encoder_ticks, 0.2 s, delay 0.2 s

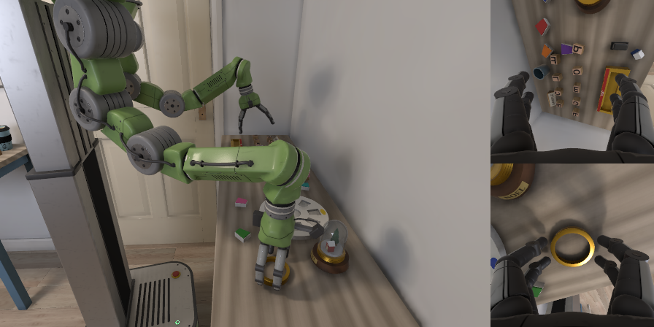R joints 40 -12 61 53 135 127 -141, 403 -468 874, 0 0 -100, -56 -83 0, 75, tips 18 -45 146, 18 46 147, -18 46 146, -18 -45 146. L joints 0 -9 62 69 132 131 120, 568 196 1001, 31 0 -95, -93 22 -30, 126, tips 18 74 147, 18 -74 147, -18 -74 147, -18 74 147. Torso joints 763. Base. Camera 222 -845 1321, 25 87 -43, 96 -27 2
2503,1907,2740,2653,3582,3495,442,75,18,-45,146,18,46,147,-18,46,146,-18,-45,146,2046,1949,2749,2834,3553,3536,3413,126,18,74,147,18,-74,147,-18,-74,147,-18,74,147,763,0,0,2048

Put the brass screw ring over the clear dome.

2504,1910,2726,2655,3592,3478,452,76,18,-46,146,18,46,147,-18,46,146,-18,-45,147,2046,1948,2749,2834,3553,3536,3413,126,18,74,147,18,-74,147,-18,-74,147,-18,74,147,763,0,0,2048
